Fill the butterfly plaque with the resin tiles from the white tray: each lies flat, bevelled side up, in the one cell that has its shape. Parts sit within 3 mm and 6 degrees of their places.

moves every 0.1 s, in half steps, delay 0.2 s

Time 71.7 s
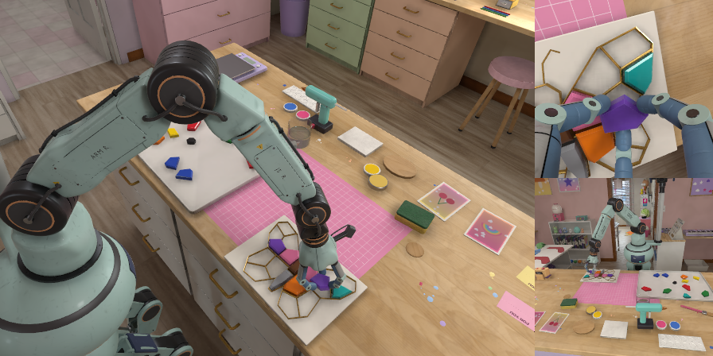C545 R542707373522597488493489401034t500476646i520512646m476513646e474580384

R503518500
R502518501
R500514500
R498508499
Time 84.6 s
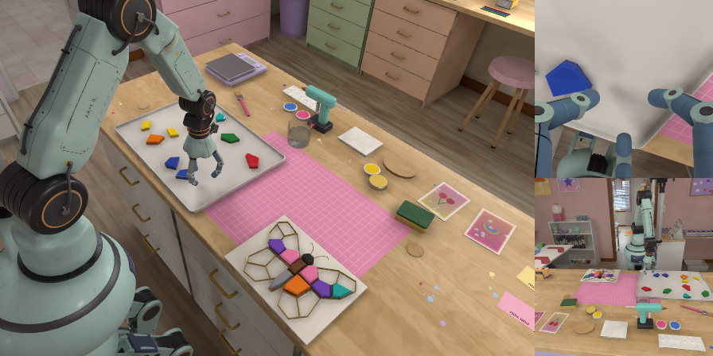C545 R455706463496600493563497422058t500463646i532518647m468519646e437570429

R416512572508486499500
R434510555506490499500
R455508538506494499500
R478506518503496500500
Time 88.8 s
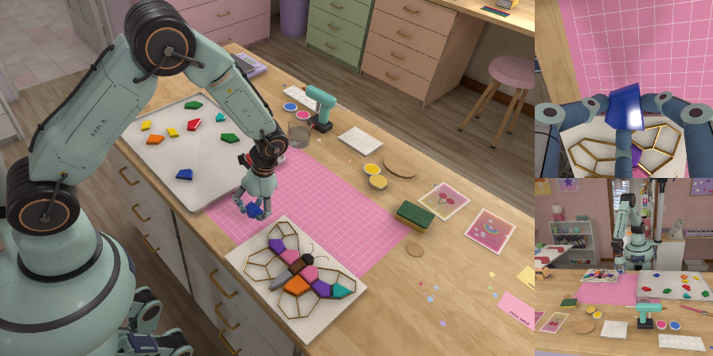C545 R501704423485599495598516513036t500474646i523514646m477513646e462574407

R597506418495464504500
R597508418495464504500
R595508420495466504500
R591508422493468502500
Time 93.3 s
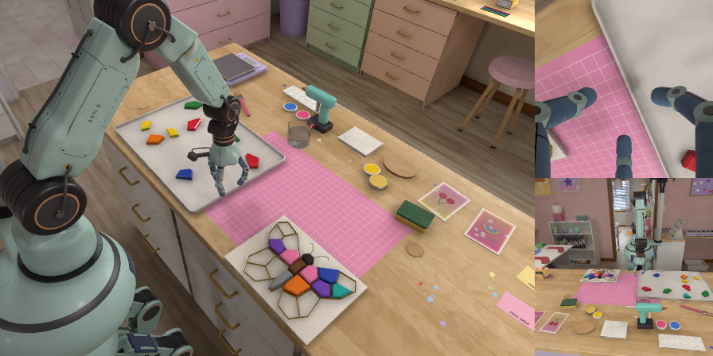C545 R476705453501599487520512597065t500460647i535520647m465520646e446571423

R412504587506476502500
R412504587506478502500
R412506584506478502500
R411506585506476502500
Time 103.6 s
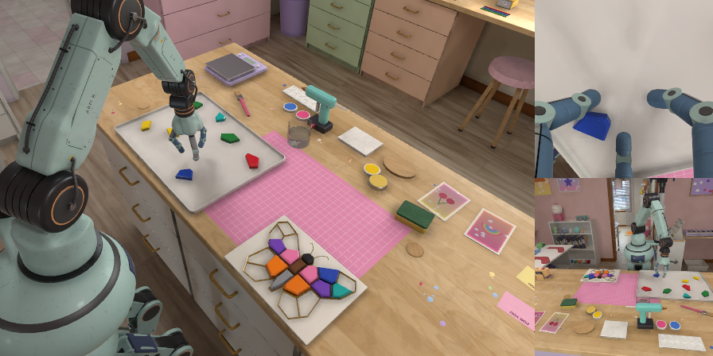C545 R446706491504600499599496489055t500464647i531518646m469518646e429576440

R437510598500494503500
R441510589500496503500
R454510568502496504500
R470510545
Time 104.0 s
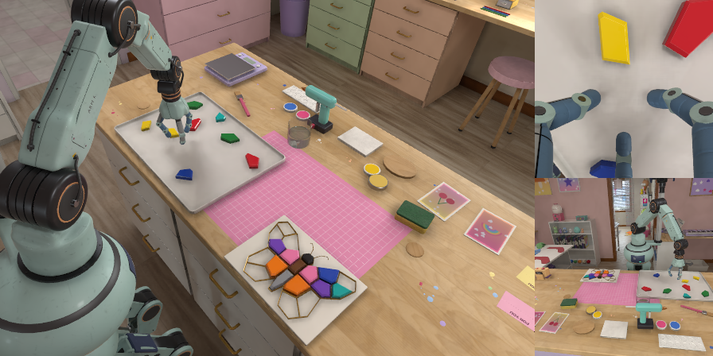C545 R431708513501600499600498493055t500464647i531518646m469518646e422586451

R484506523
hold
hold
hold
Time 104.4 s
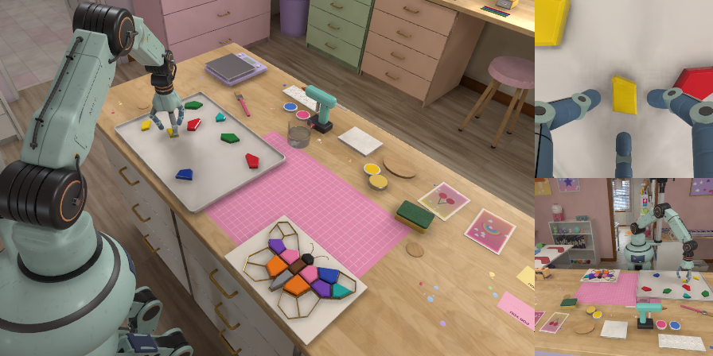C545 R424710523500600499600500495055t500464647i531518646m469518646e418593457

R502506501t500505500i496498500m504498500
R502514501500498500500
R501520498t500505500i496498500
R501520498t500505500i496498500m503498500
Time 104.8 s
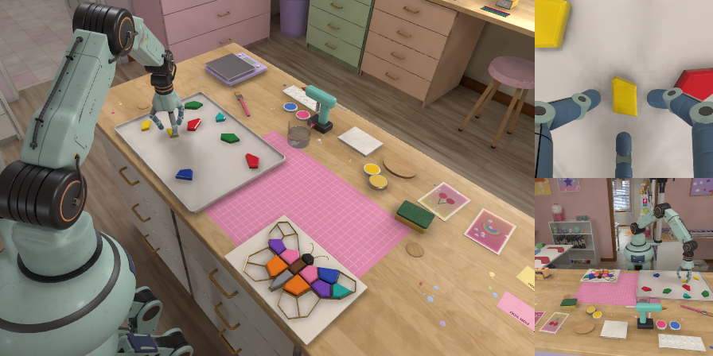C545 R424710524500600500600500495054t500465647i530518646m469517646e418594457

R500518500t500505500i496498500m503498500
R500516500t500505500i496498500m503498500
Rt500505500i496498500m503498500
Rt500505500i496498500m503498500
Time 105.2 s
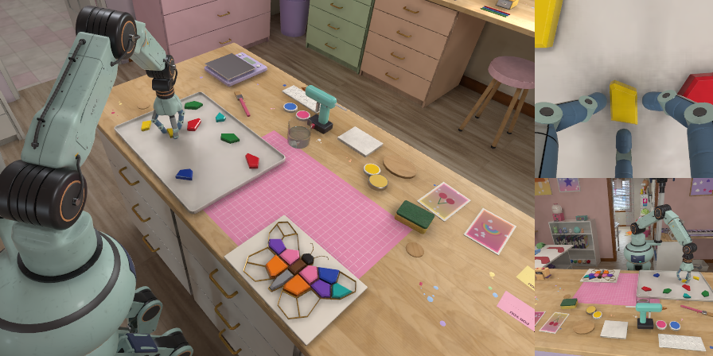C545 R424714524500600500600500496042t500472647i525515646m474515646e419596458

R500500500t500505500i496498500m503498500
Rt500501500i501500500m503498501
Rt500499500m503498501
R500498500m504498501
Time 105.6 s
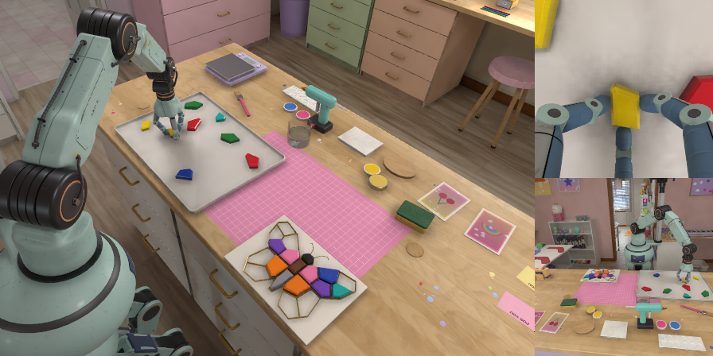C545 R424716524500600500600500496034t500477647i522514647m477513646e419597459

R500484500i500499500m505498500
R501468498m506497500
R507466491m506497499
R518472481m505497500
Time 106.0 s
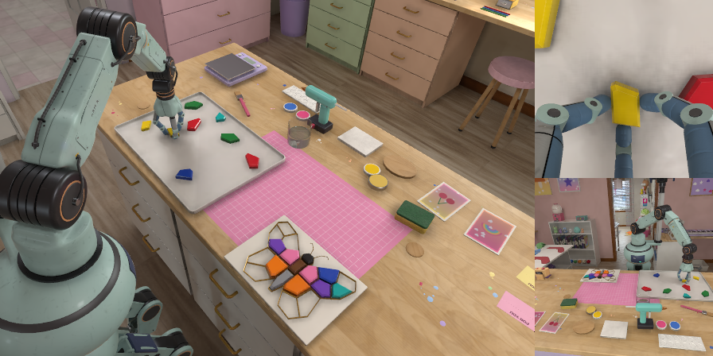C545 R424714524500600500600500496032t500476647i523514647m481511647e419596458

R538482461m505497500
R559486440m505497500
R574490421i501500500m505497500
R583490410m505497500
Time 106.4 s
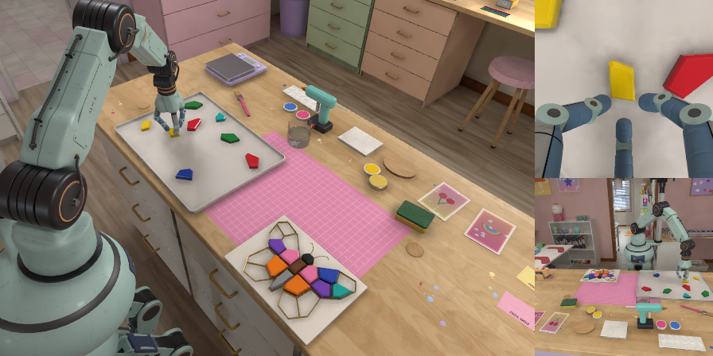C545 R428708519500600500600500496027t500476647i523513647m487508647e421589454

R585490407m505497500
R589492405t500501500i499500500m504498499
R588494406t500505498i494497498m505497496
R587494408t500505500i496498500m503498500
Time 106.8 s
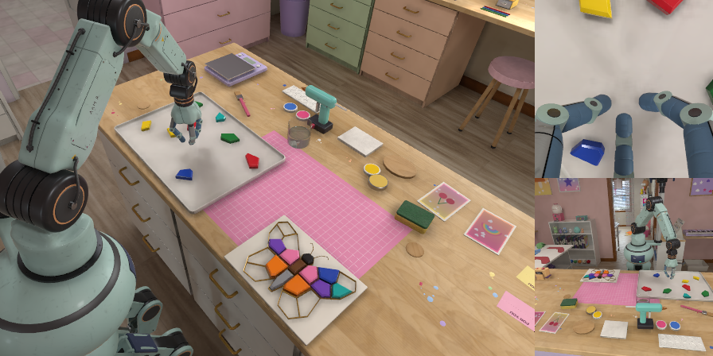C545 R446706500499600500600501496023t500476647i523513647m493504647e430580444

R586496405t500505500i496498500
R588498404t500503501i497499501
R589500405498502499500t500505500i496498500
R586500405t500505500i496498500
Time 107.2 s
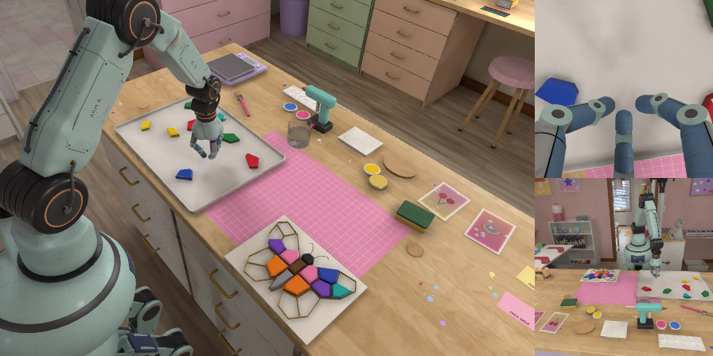C545 R465705480499600500600501496014t500481646i519511646m496502647e440575433

R585500407t500505500i496497500
R588502406t500505500i496497500
R588504406t500505500i496497500
R589506405t500506500i496497500
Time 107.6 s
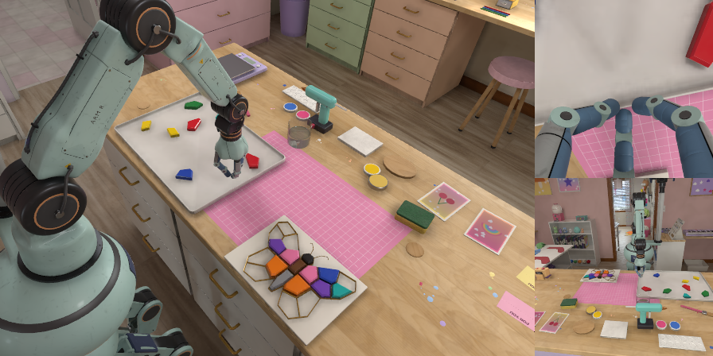C545 R484705459499600500600501495007t500487647i515509647m497502647e449573423

R586506405t500506499i496498500
R585508407t500506499i495498500m500499499
R584510408i495497500
R577510418i495497500
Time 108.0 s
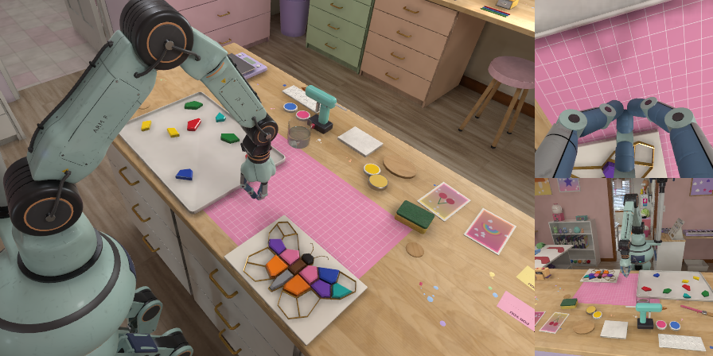C545 R504706439499600500600501495002t500491648i511506647m496504648e459575413

R559510434i494497499
R539508457t500506497i494497496m505495496
R520504480
R506502495
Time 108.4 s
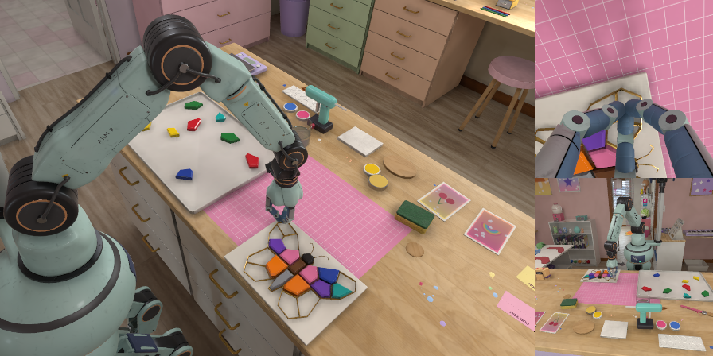C545 R520708421499600500600501495000t500493648i508504648m495505648e468579404

R500500500i494497497m505495497
hold
hold
hold
R500476500t500499500i499500499m500498499
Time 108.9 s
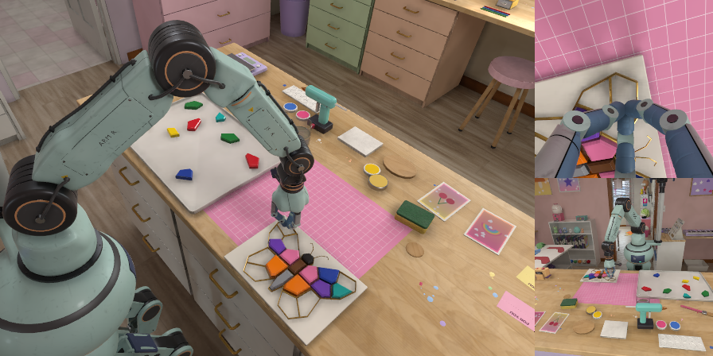C545 R523709418500600500600500495000t500493647i508504647m496505647e469580403

R500448500t500477503i518511503m480510503
R500428500t500453501i538522501m463520502
R500420500t500452499i544525499m454526499
R502424501t500466497i533519497m464520497
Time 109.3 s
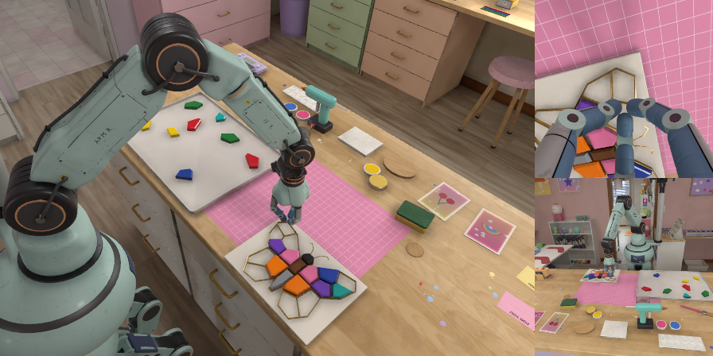C545 R523701418500600500600500495018t500482649i515509649m488508649e467577402

R500440500t500483497i517510497
R500468500
Rt500497499
hold
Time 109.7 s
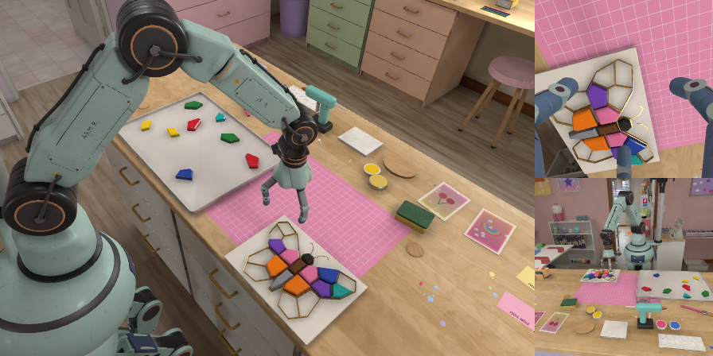C545 R522687418500600500600500495107t500438647i553530647m447531647e460569400

hold
R497506490500492500500t500509500i495498500m504497500
R494516478500482500500t500515500i490495500m509494500
R489528461500470500500t500513500i490494500m509494500
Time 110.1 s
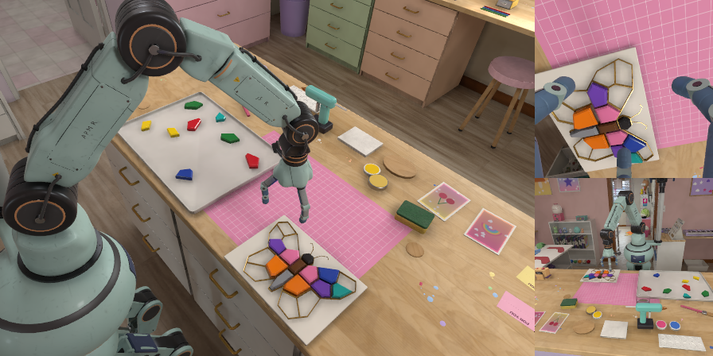C545 R523687418500600500600500496110t500437647i554531647m445532647e459569400

R486538449500458500500t500506500i490494500m510495500
R486544443500452500500t500502500i490494500m510495500
R483546441500450500500t500502500i491495500m510494500
R482546438500450500500t500504500i496497500m504497500
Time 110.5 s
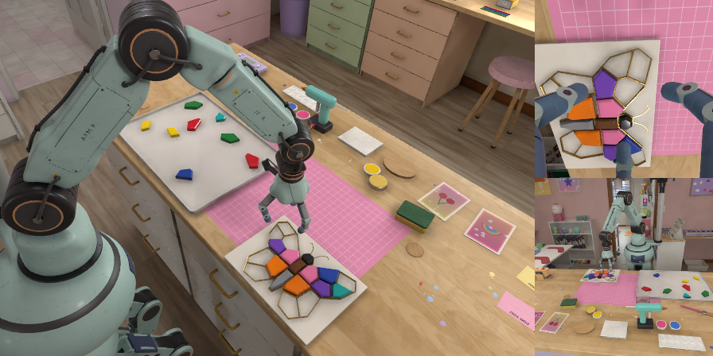C545 R520693409500600500598500521084t500451647i543525647m456526647e461569397

R482546438500450500500t500504500i496498500m504497500
R484544442498452499500t500505500m503498500
R485538448498454499500t500505500
R488528457500464500500t500501500
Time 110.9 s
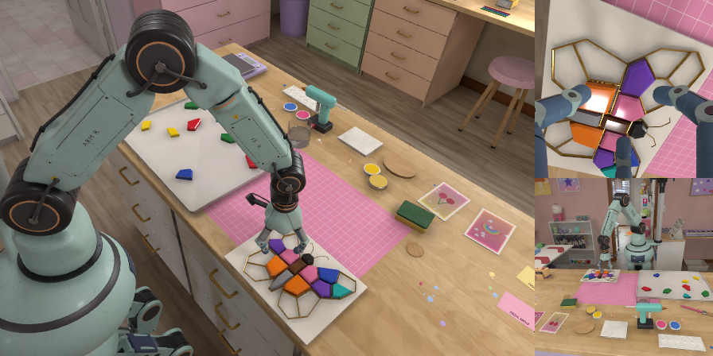C545 R517704396500600501583500556071t500454647i536521647m463521647e465572392

R492520471499478502500t500504499i494496498m506497498
R495510486497488500500t500502500i500500499m500500499
Ri501500500
R500500500500500500500
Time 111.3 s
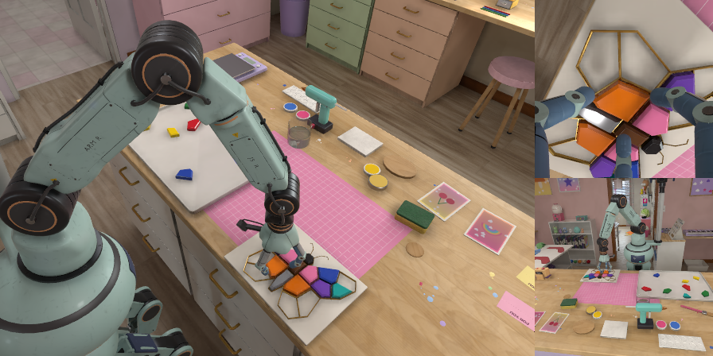C545 R515709388500600500568500574062t500459646i532519646m467519646e468574388

Rm499501501
hold
Rt500506500i495497500m505498500
R500504503t500512500i490494500m510494500
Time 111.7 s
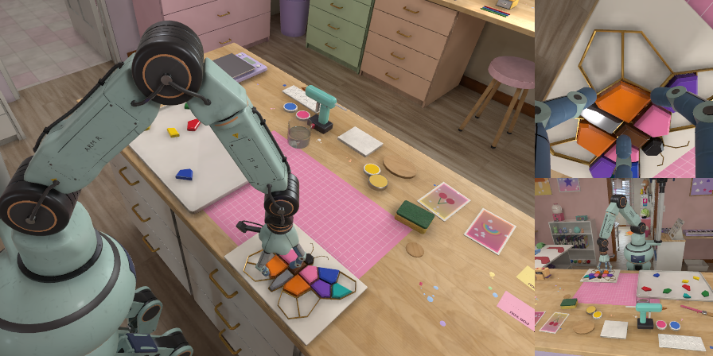C545 R515709387500600500567500574064t500460647i535520647m465520646e468574388

R502510504t500512500i490494500m511494500
R502508501501500498500t500503499i496498499m504497499
Rt500503500i497498500m503498500
R500500500t500503499i497498499m503498499
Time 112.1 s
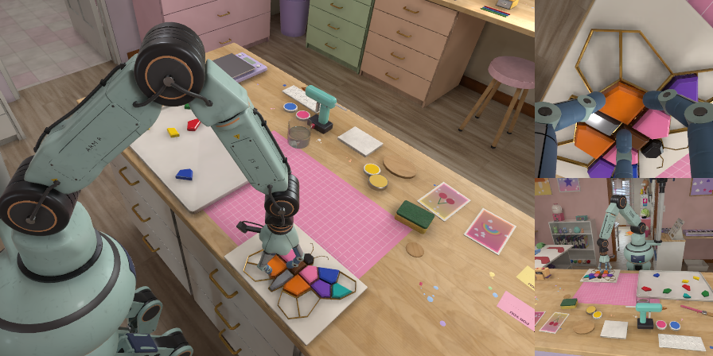C545 R515711388500600500567500574043t500471647i526515647m474515647e469575388

Rt500506499i494497499m506497499
Rt500501500i498499500m502499500
Rt500503500i495498499m505497499
Rt500492501i507505501m493504501
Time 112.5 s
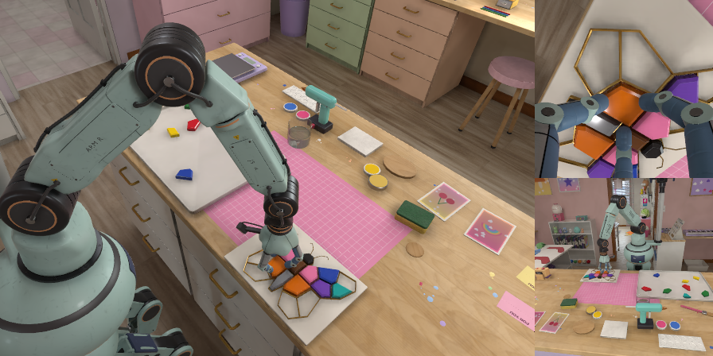C545 R515711388500600500567499574035t500474646i522513646m478513646e469575388

R500492500m492504501
R499486502i508504501
R493486509500502500500t500497500
R486486522500504500500
R473488545500508500500
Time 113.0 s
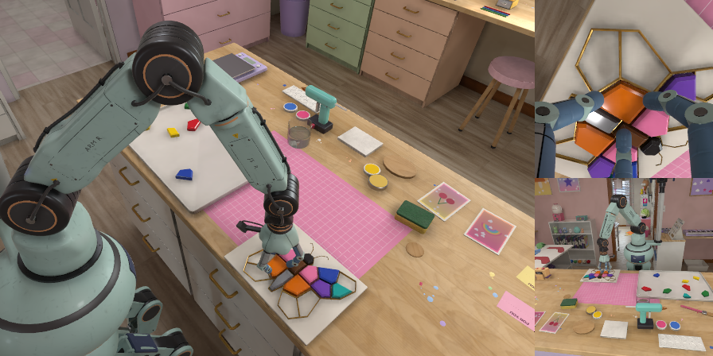C545 R515710388500600500567499574047t500468647i527516646m473515646e468574388

R456492567500512500500
R444492585500516500500
R435492599500518503500
R434494601502518501500
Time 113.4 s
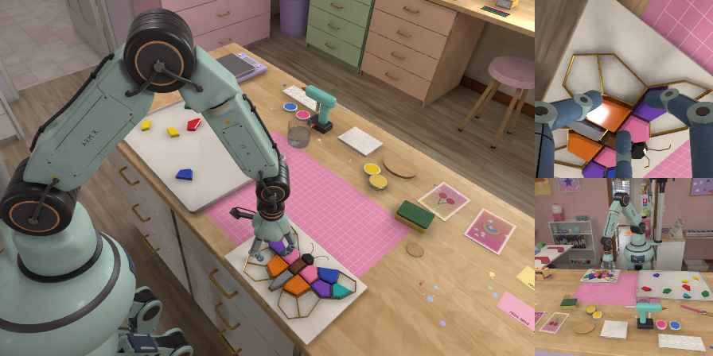C545 R509707397501600500571499570051t500466647i529516647m471516647e463571393

R433496602502518501500
R433496602502520501500
R433496602502520501500
R434498601502518501500
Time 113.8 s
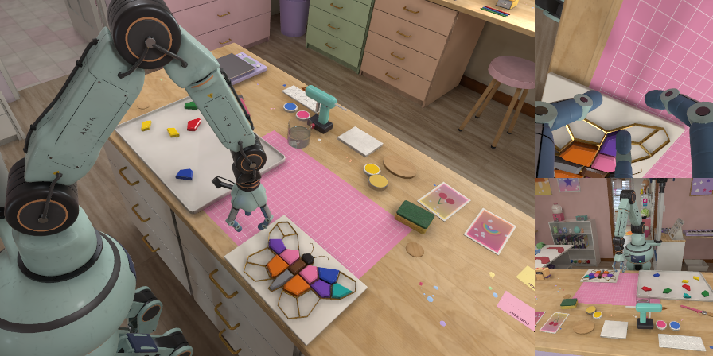C545 R494705419501600500580500560051t500466647i529516647m471516647e455567404

R434498601502518501500
R433500602502518501500
R432500604502518501500
R432502604502520501500
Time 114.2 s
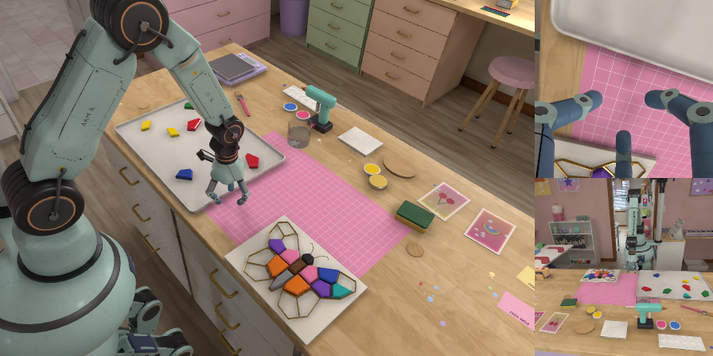C545 R479705441501600500588500547051t500466647i529516647m471516647e447566415

R433502602502520501500
R433504602502518501500
R434504601502518501500
R432506604502520501500
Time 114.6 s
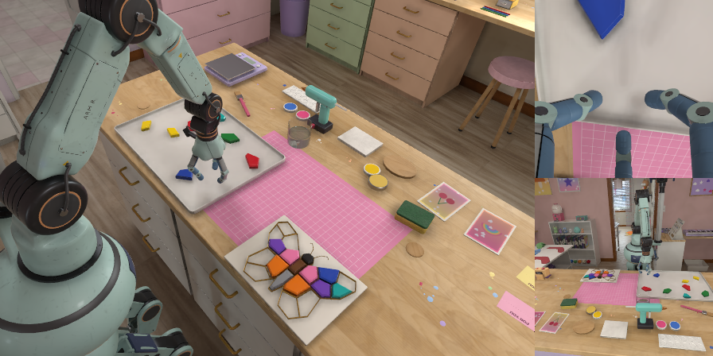C545 R464705463501600500594499534051t500466647i529516647m471516647e440569426

R433506602502520501500
R431508601502518501500
R433508600502518501500
R434508601502518501500
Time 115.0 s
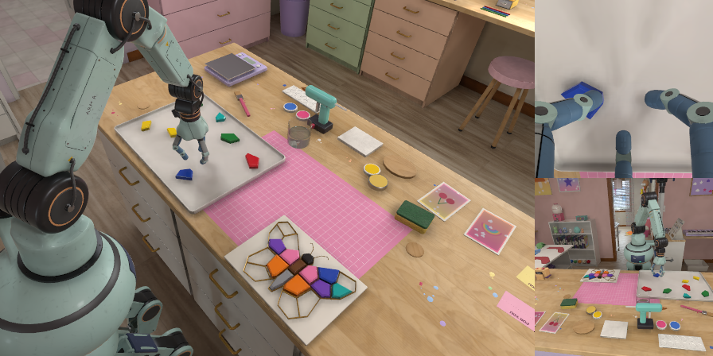C545 R450706485501600499598499520051t500466647i529516647m471516647e432574437

R434510601502518501500
R434512598502518501500
R441512589502516501500
R454510568502512501500
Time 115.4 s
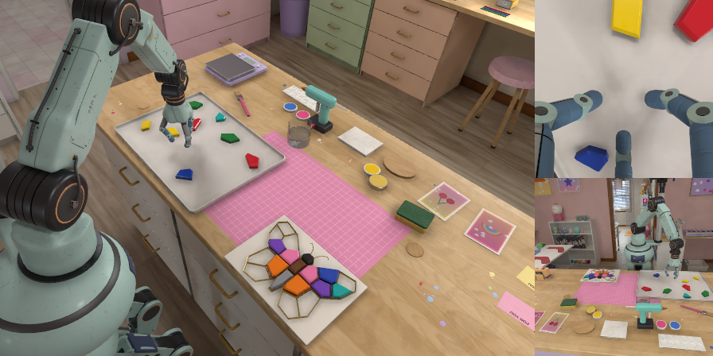C545 R435708507500600499600500506051t500466647i529516647m471516647e424583449

R469508547503510500500
R484504523
hold
hold
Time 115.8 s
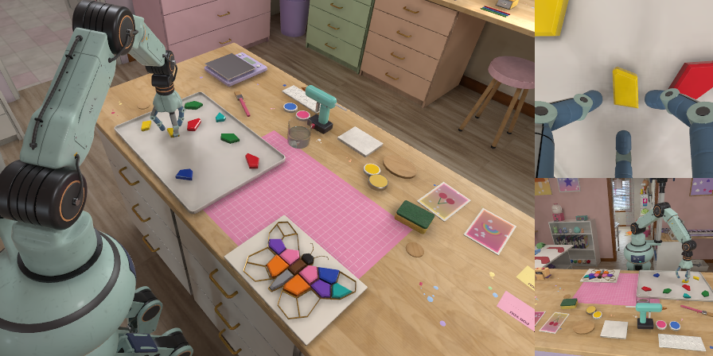C545 R424710523500600500600500495051t500466647i529516647m471516647e418593456

hold
R503514502500496500500t500505500i496498500m505498500
R504528505500494500500
R502530504t500505500i496498500m505498500
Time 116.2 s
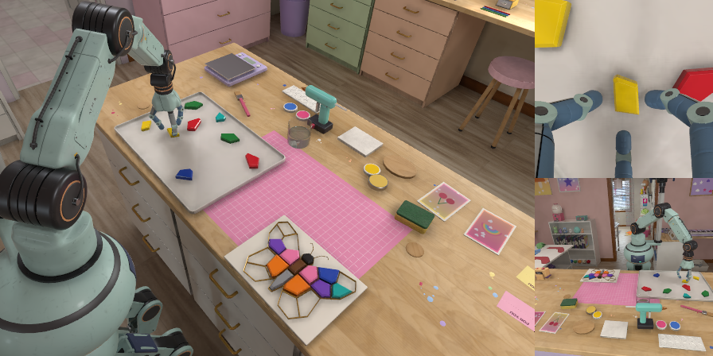C545 R424710524500600500600500495051t500466647i529516647m471516647e418593457

R502522501500498500500t500505500i496498500m505497500
R501512498t500505500i496498500m504497500
Rt500505500i496498500m505497500
Rt500505500i496498500m505497500
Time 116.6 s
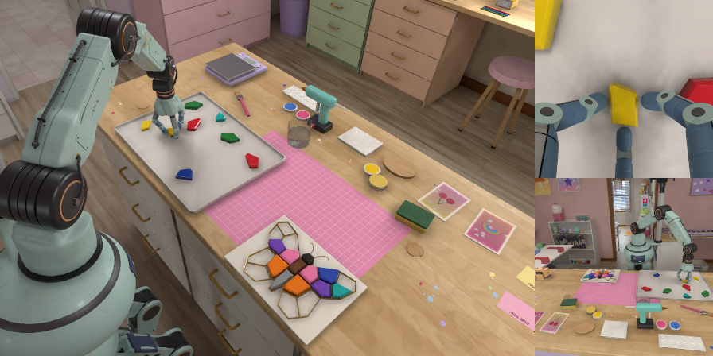C545 R424715524500600500600500498040t500472647i525514647m476514647e419597459

Rt500505500i496497500m505497500
Rt500501499i498499499m502499499
Rt500504498i494496497m506497497
Rt500507496i490494495m510494495
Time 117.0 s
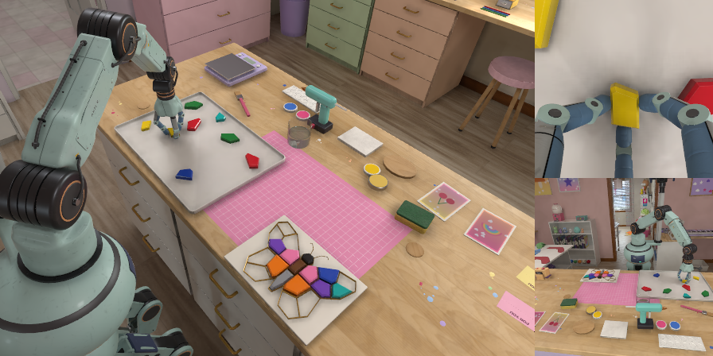C545 R424716524500600500600500498032t500477647i522513647m480512647e419597459

Rm509495496
hold
R500498500t500505498i493495497m506497497
R500484500
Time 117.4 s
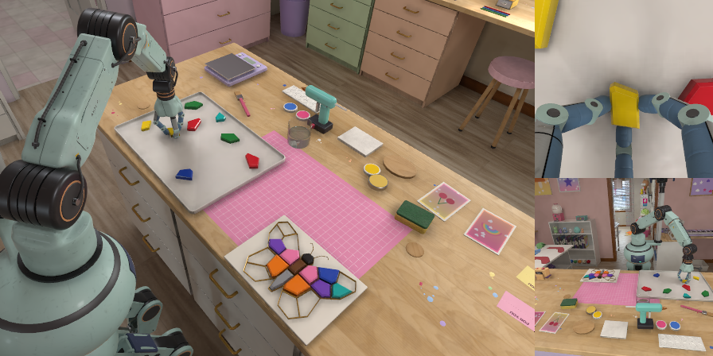C545 R424716524500600500600500498029t500478646i521512646m482511646e419597459

R501468498
R507466491
R519474479
R538482461
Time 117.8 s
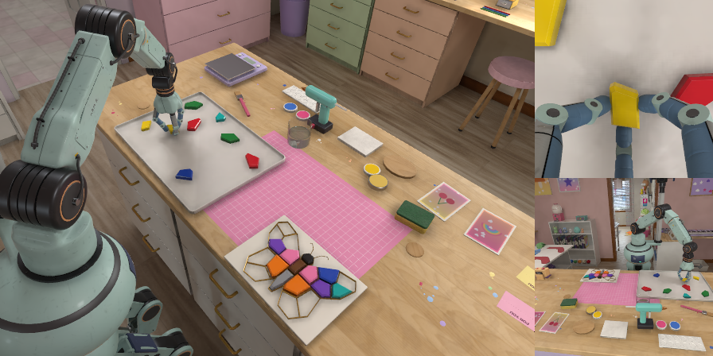C545 R424711524500600500600500498029t500477646i521512646m482511646e418595458

R557486440
R571488421
R583490410499502502500
R586492405
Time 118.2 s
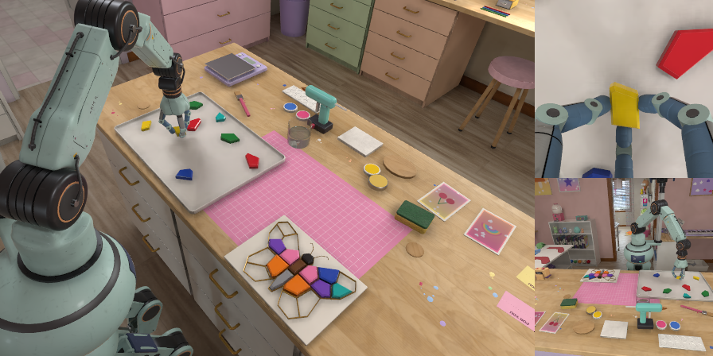C545 R434708514500600500600500498029t500477646i521512646m482511646e423587452

R588492404498502499500
R586492405t500506498i492494497m506496498
R588494406t500507498i491493496m508495497
R588496406t500508497i490493495m509494496
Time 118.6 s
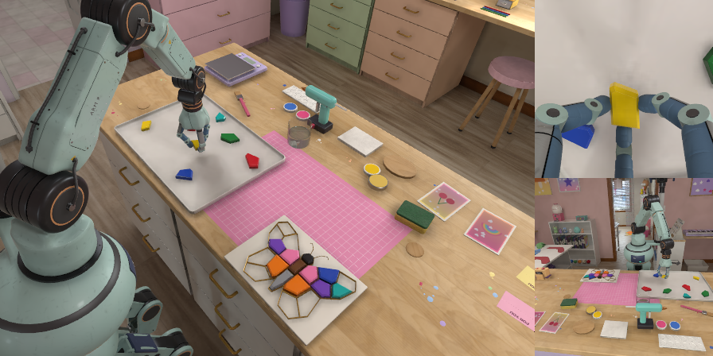C545 R453706493500600501600500497029t500477646i521512646m482511646e433579441

R586498405
R588498404m508495496
R586500405498502499500
R586502405
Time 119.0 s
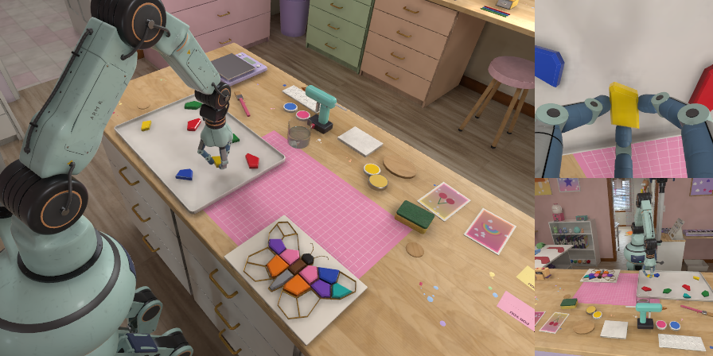C545 R473705472500600501600500497029t500477646i521512646m482510646e442574431

R588502406
R588504406
R586506405
R586506405498502499500
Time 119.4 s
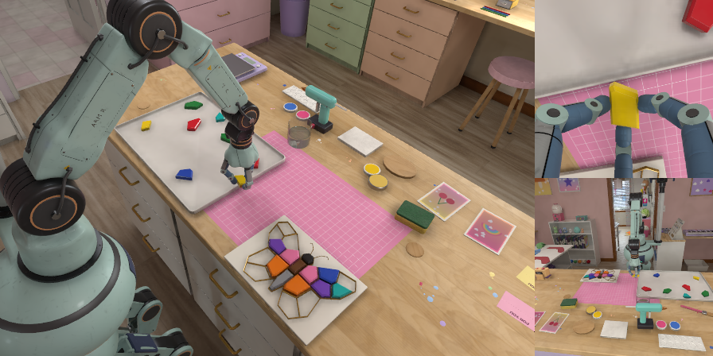C545 R492705451500600500600500496029t500477646i521512646m482510646e452573420

R586506405
R580510410i491494496m507496497
R575510416t500509497i490493496m508495497
R562510434
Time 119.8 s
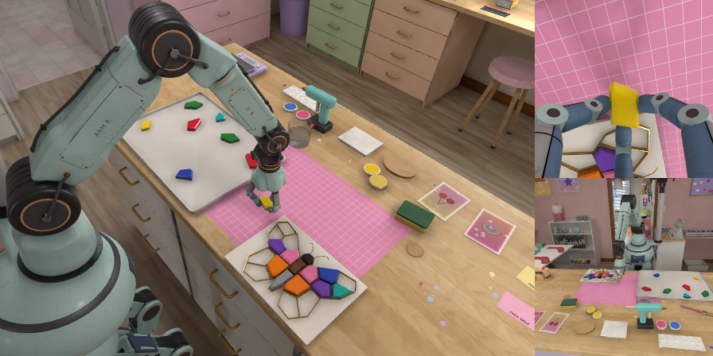C545 R511707431500600500600500495029t500477646i521512646m482510646e462576410

R540508458
R519504479
R505502494
R500500500
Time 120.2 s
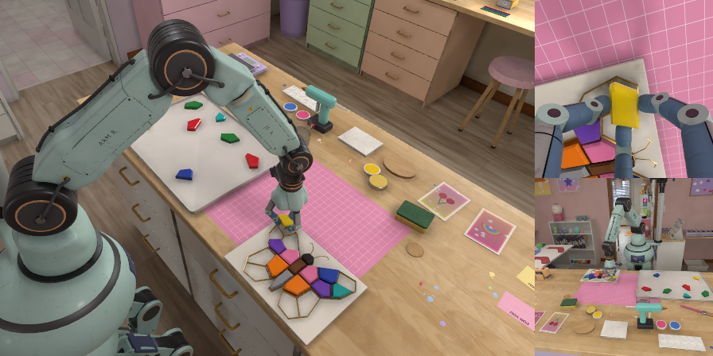C545 R522709418500600500600500495029t500477646i521512646m482510646e469580403

hold
hold
hold
R500510500497504500500
R500520500494504501500
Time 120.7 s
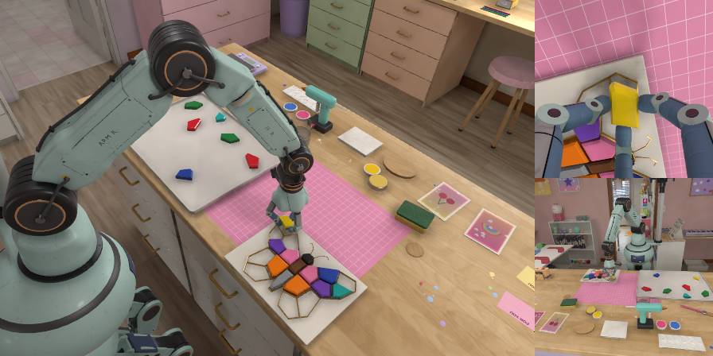C545 R523709418500600500600500495029t500477646i521512646m482510646e469580403

R502522501
R502516501
R498508499
R498502499
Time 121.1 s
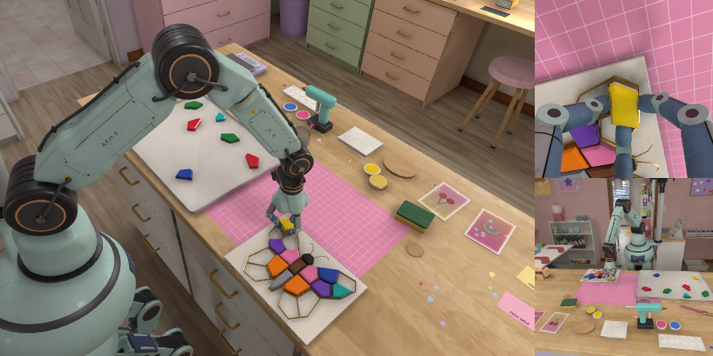C545 R523712418500600497600500493029t500477646i521512646m482510646e471583404

hold
hold
R500502500t500504498i495496498m504498498
Rt500501500i499500500m501500500
Rt500498500i502501500m498501500
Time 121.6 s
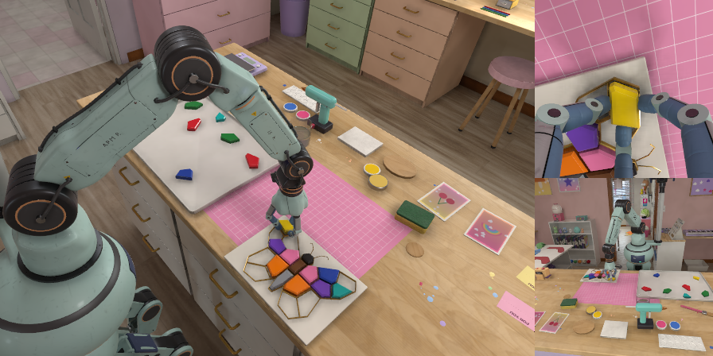C545 R523713418500600497600500493029t500477646i521512646m482510646e471583404

R500498500t500496500i504502500m496502500
R500484500t500489500i509505500m489506500
R499472502t500486500i513507500m487508500
R494472511500494500500i509505500
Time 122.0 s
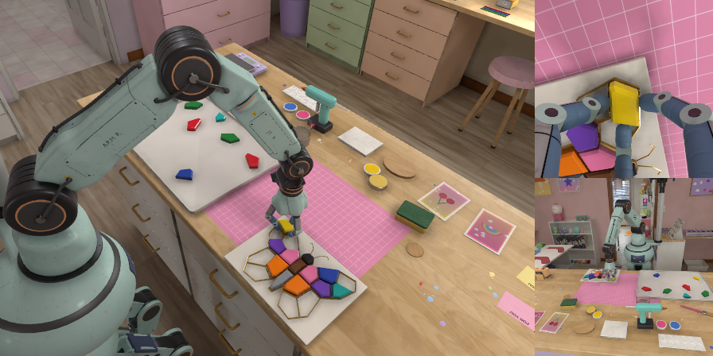C545 R523713418500600497600500493035t500474647i523513646m479512646e471583404

R484478523500484500500t500495500
R468486548499470502500
R452490572499454502500
R439490592500440500500
